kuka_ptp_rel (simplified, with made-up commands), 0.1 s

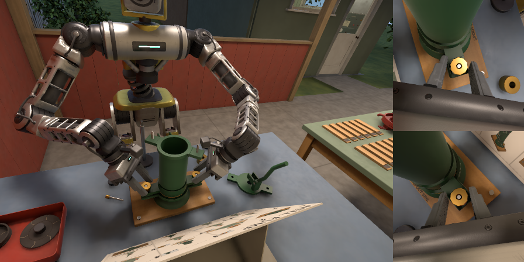R joints 31 35 -41 108 56 -73 -14, 459 -90 80, 29 49 -82, 86 -51 0, 38. L joints 56 27 -59 74 91 -88 -80, 464 76 82, -27 -50 -82, -88 47 0, 38. Torso joints 399. Base. Camera 846 -137 570, -73 36 -58, 37 92 11

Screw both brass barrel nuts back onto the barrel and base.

R: PTP_REL {A1 5.53, A2 0.02, A3 -4.43, A4 -6.28, A5 9.01, A6 -1.78, A7 -13.75}
L: PTP_REL {A1 -2.79, A2 3.13, A3 0.65, A4 6.86, A5 -4.54, A6 6.05, A7 13.38}
